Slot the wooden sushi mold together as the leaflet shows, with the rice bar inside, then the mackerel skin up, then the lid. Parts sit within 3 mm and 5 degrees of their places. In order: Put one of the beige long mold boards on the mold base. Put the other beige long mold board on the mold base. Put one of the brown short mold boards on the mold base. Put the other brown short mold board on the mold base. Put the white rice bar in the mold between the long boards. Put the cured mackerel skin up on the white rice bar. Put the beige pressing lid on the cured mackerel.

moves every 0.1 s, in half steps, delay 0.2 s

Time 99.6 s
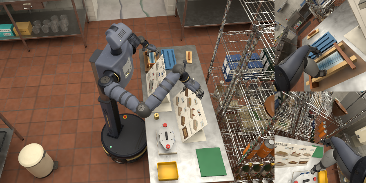C553 R574817486500600500593500464096t515488623i521606624m504606625r487607622l472604602e496801445 L520912673500600501400500495057t515489625i524418625m506417625r490459565l478460558e426867637

L598492514500506500500r500501501
L606498516500506500500
L609502514500506500500e600520549
L607504514500506500500
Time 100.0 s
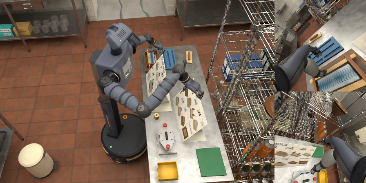C553 R574817486500600500593500464096t515488623i521606624m504606625r487607622l472604602e496801445 L540910675500600500400500499057t515489625i524418625m506418625r490460566l479461559e442871650

L607504514500504500500
L607504514502504499500
L607506514502506499500
L605508515502506499500
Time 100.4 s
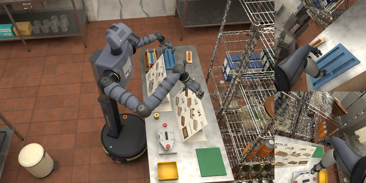C553 R574817486500600500593500464096t515488623i521606624m504606625r487607622l472604602e496801445 L564911679499600500400499503057t515489625i524418625m506418625r490460566l479461559e465873658

L605508515501506497500
L604508513501506497500
L601512512500504500500
L599516511499504498500
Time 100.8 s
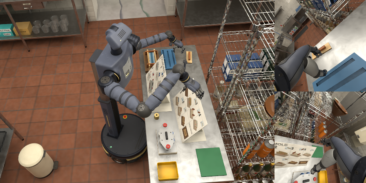C553 R574817486500600500593500464096t515488623i521606624m504606625r487607622l472604602e496801445 L584913682500600500400499507057t515489625i524418625m506418625r490460566l479461559e482871662

L589520510501506497500
L577524509
L555526505
L530524502501502497500
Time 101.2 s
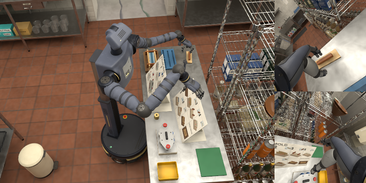C553 R574817486500600500593500464096t515488623i521606624m504606625r487607622l472604602e496801445 L606917685499600500401499510057t515489625i524418625m506418625r490460566l479461559e510863660

L512516498
hold
L499500498500500500500
hold
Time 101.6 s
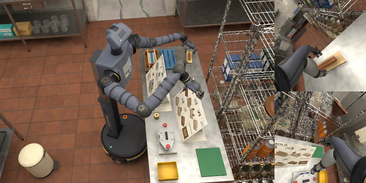C553 R574817486500600500593500464096t515488623i521606624m504606625r487607622l472604602e496801445 L610921685500600500401500511057t515489625i524418625m506418625r490460566l479461559e516862658

L499502498t500496500i500504500m500504500
L499514498t500488500i500512500m500512500
L499526498i500512500m500512500
L499534498t500490500i500505500m500505500
L499536498t500497500i500504500m500504500
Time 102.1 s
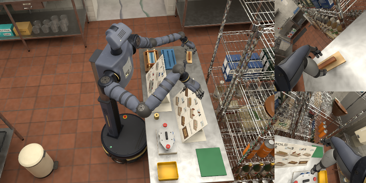C553 R574817486500600500593500464096t515488623i521606624m504606625r487607622l472604602e496801445 L610922685500600500401500511047t515485625i524422626m506423625r490460566l479461559e516862657

L502532499t500497500
L500524500t500496499i500504499m500504499
L499512498t500498500i500501500m500501500
L499504498
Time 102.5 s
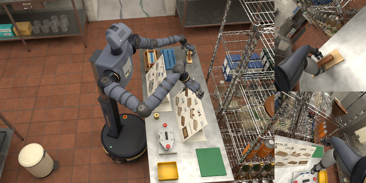C553 R574817486500600500593500464096t515488623i521606624m504606625r487607622l472604602e496801445 L610929685500600500401500511031t515476625i524431626m506431625r490460566l479461559e519862655

hold
hold
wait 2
Lt500491500i498504500m498504501
Lm498505500
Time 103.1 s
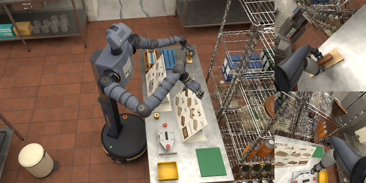C553 R574817486500600500593500464096t515488623i521606624m504606625r487607622l472604602e496801445 L610931685500600500401500511028t515474625i524432626m506432625r490460566l479461559e520862654

Lt501490500i499504500m498506499
Lt501492499i499504500m500507498
Lt501490498i500504500m500507498
Lt501486497m500507498
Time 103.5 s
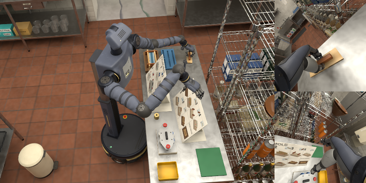C553 R574817486500600500593500464096t515488623i521606624m504606625r487607622l472604602e496801445 L610931685500600500401500511016t515466625i522436626m504436626r490460566l479461559e520862654

Lt502483495i500504500m500507498
Lt501483495i499505500
Lt500484495
hold
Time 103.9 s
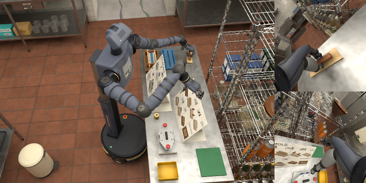C553 R574817486500600500593500464096t515488623i521606624m504606625r487607622l472604602e496801445 L610931685500600500401500511013t516464625i522436627m503436626r490460566l479461559e520862654

hold
L498484501
L494466501
L477446499
L454434495499498503500
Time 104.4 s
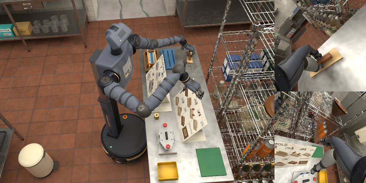C553 R574817486500600500593500464096t515488623i521606624m504606625r487607622l472604602e496801445 L610930685500600500401500511013t515464625i522435628m503436627r490460566l479461559e519862655

L430436492499496503500e409520533
L413446490501494502500
L403458488501494502500
L400466487499494503500
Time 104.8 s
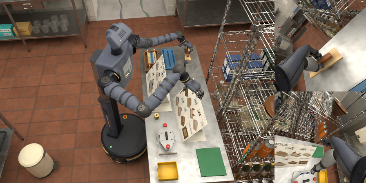C553 R574817486500600500593500464096t515488623i521606624m504606625r487607622l472604602e496801445 L599916683499600501400499509013t515464625i522435628m503436627r490460566l479461559e498867663

L398476486500494504500
L398480486500494504500
L396482487
L395484486500496504500
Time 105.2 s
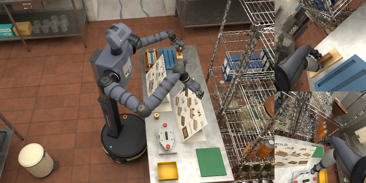C553 R574817486500600500593500464096t515488623i521606624m504606625r487607622l472604602e496801445 L577909680498600502400497505013t515464625i522435628m503436627r490460566l479461559e475870663

L395486486502494504500
L396486487501494502500
L396486487500494504500e411498464
L398488486500494504500
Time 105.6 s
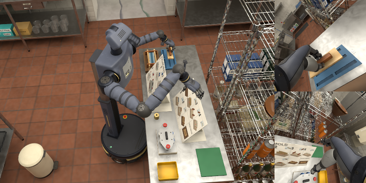C553 R574817486500600500593500464096t515488623i521606624m504606625r487607622l472604602e496801445 L557906678496600502400496501013t515464625i522435628m503436627r490460566l479461559e459870660

L402490486499494503500
L405494487499494503500
L411500490502496504500
L423506491502496504500
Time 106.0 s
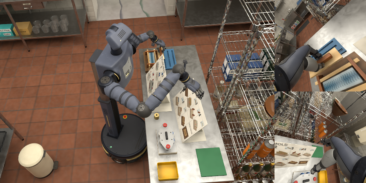C553 R574817486500600500593500464096t515488623i521606624m504606625r487607622l472604602e496801445 L533903674494600503400494496013t515464625i522435628m503436627r490460566l479461559e435868648

L446514492
L469518496
L486514499
hold
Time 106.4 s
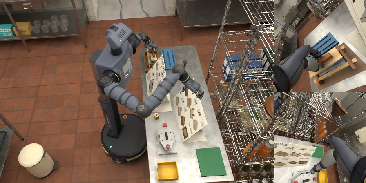C553 R574817486500600500593500464096t515488623i521606624m504606625r487607622l472604602e496801445 L518905672493600504400493494013t515464625i522435628m503436627r490460566l479461559e425865640

hold
hold
L500504500496504497500
L498510501496508493500
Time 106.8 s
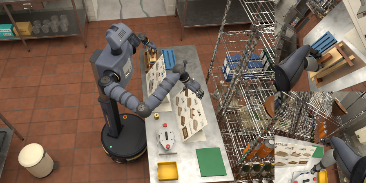C553 R574817486500600500593500464096t515488623i521606624m504606625r487607622l472604602e496801445 L517906672492600503400493494013t515464625i522435628m503436627r490460566l479461559e424865640

L498514501496508493500
L498516501497506495500
L501516497
L503512496499500498500
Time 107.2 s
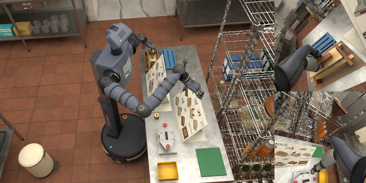C553 R574817486500600500593500464096t515488623i521606624m504606625r487607622l472604602e496801445 L517908672496600501400496499013t515464625i522435628m503436627r490460566l479461559e424864639

L503508494
L503504494
L501504497500500496500
L497504499499500494500
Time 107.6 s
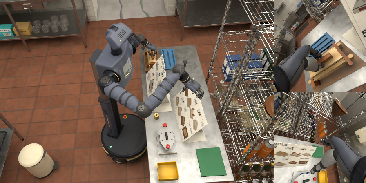C553 R574817486500600500593500464096t515488623i521606624m504606625r487607622l472604602e496801445 L517911671498600500400498500013t515464625i522435628m503436627r490460566l479461559e424865638

L496504500498500492500
L496506502498500492500
L496508502497500495500
L496508502495500496500
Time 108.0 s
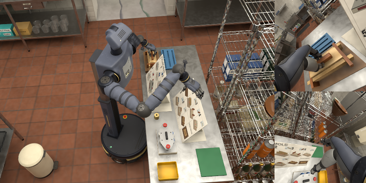C553 R574817486500600500593500464096t515488623i521606624m504606625r487607622l472604602e496801445 L517912672502600499400502500013t515463625i522435628m503436627r490460566l479461559e423866635

L497506504
hold
hold
hold
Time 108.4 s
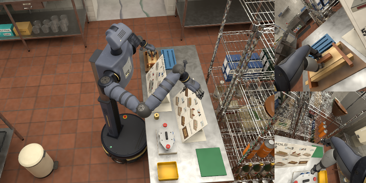C553 R574817486500600500593500464096t515488623i521606624m504606625r487607622l472604602e496801445 L517913672505600497400505500013t515463625i522435628m503436627r490460566l479461559e423866635

Lt499499499i500503499m500504498
L500500500t501500500i500501500m500501500
L500498500t500501500i500498500m500498500
Lt500501500i499497500m500497500
L500498500t500503500i499496500m500496500
L500494500t500509499i500494499m500493499
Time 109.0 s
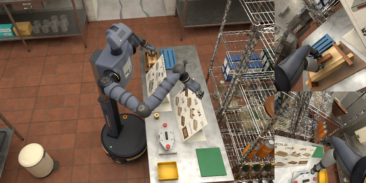C553 R574817486500600500593500464096t515488623i521606624m504606625r487607622l472604602e496801445 L517913672505600497400505499016t516466625i522434628m503435627r490460566l479461559e423866635

L500484500t500516499i501490498m501486499
L500472500t500513499i502493498m502491499
L500452504i502497499m503498500
L496436514
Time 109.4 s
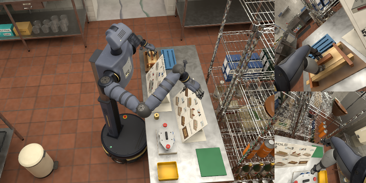C553 R574817486500600500593500464096t515488623i521606624m504606625r487607622l472604602e496801445 L517911672505600497400505500038t516477625i522425626m504424626r490460566l479461559e422865636

L493436538i501501500m501502500
L488444563e506474545
L488452579e519490540
L486458584e529502537
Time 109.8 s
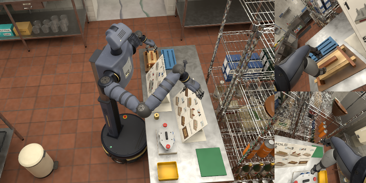C553 R574817486500600500593500464096t515488623i521606624m504606625r487607622l472604602e496801445 L515898678505600498400505500043t515482624i523424626m506424626r490460566l479461559e422859643

L487464577e529504534
L489468565e533508528
L491476548e525504521
L494484531e513496516
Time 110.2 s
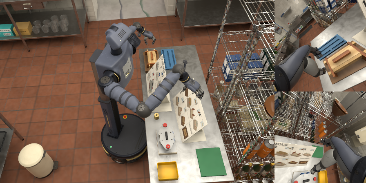C553 R574817486500600500593500464096t515488623i521606624m504606625r487607622l472604602e496801445 L513890693505600497400505500043t515482624i524425626m506425626r490460566l479461559e426859649

L497492515
L498498505
hold
hold
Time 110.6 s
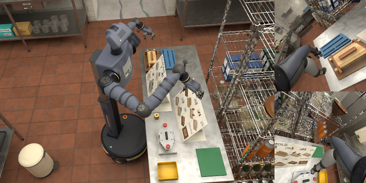C553 R574817486500600500593500464096t515488623i521606624m504606625r487607622l472604602e496801445 L511886701505600497400505500043t515482624i524425626m506425626r490460566l479461559e430859653

hold
hold
hold
hold
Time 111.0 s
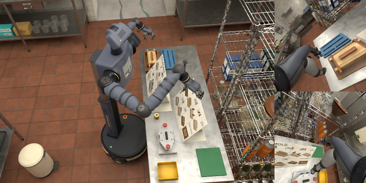C553 R574817486500600500593500464096t515488623i521606624m504606625r487607622l472604602e496801445 L511886701505600497400505499043t515482624i524425626m506425626r490460566l479461559e430859653

hold
hold
hold
hold
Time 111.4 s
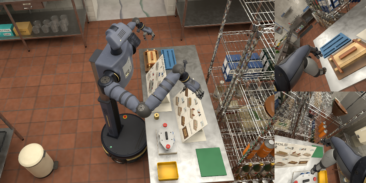C553 R574817486500600500593500464096t515488623i521606624m504606625r487607622l472604602e496801445 L511886701505600497400505499043t515482624i524425626m506425626r490460566l479461559e430859653

done
